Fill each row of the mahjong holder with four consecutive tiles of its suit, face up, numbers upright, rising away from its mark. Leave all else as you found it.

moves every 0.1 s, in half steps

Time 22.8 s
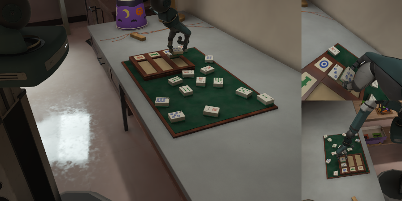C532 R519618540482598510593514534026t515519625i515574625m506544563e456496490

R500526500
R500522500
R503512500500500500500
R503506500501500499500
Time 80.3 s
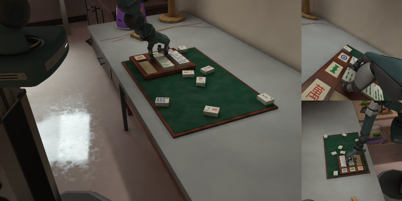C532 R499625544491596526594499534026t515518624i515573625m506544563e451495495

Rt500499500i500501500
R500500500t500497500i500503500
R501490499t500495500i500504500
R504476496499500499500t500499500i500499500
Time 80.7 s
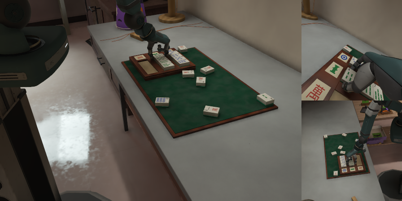C532 R499625544491596526594499534030t515516624i515577625m506544563e451494494

R520466487494498497500t500497500i500503500m500499503
R538464476492496494500m500500506
R564476460486494491500i500504500m500499507
R585488448482492489500m500500506
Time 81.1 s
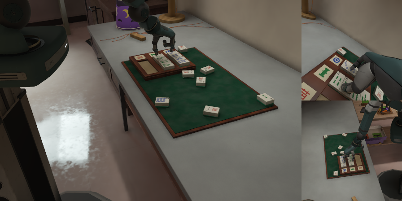C532 R507618539495598520593497537034t515513624i515580625m506544568e451490489

R597496440476490489500m500500505
R603498437476488489500
R604500436476486489500m500500502
R600502437476486489500
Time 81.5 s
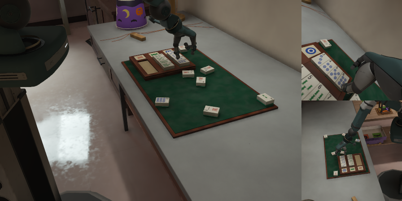C532 R528618526501600503589498545034t515513624i515581625m506543573e459494483

R591512443478486491500m500500501
R577522451482488492500
R551526467487492495500
R526522481
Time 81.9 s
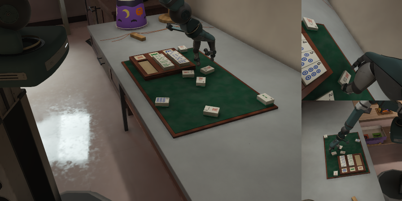C532 R545622515506599490585500553035t515513624i515581625m506543574e466502480

R509512492
R502506496
R500502497
hold
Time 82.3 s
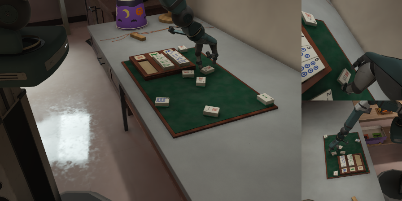C532 R546624514507599489585500553035t515513624i515581625m506543574e467504480

hold
hold
R500510500
R500520500500498500500
R500524500
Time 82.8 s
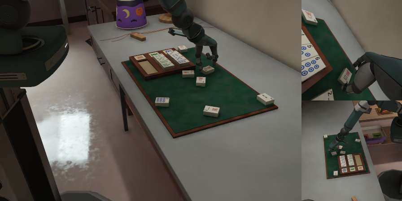C532 R546625514507599489585500553035t515513624i515581625m506543574e468505480

R500522500t500505500i500495500
R500514500500500500500
R500506500t500505500i500495500
Rt500504500i500494500
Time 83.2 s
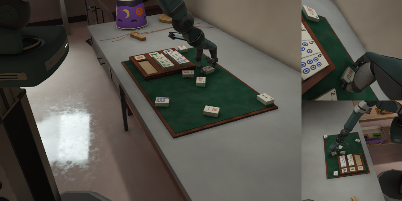C532 R546629514507599489584500554028t515517624i515576626m506543574e469507480

Ri500494500
Rt500501500i500497499
R500498500t500505500i501494499m500500498
R496486501496496501500t501510499i502491498m500500497
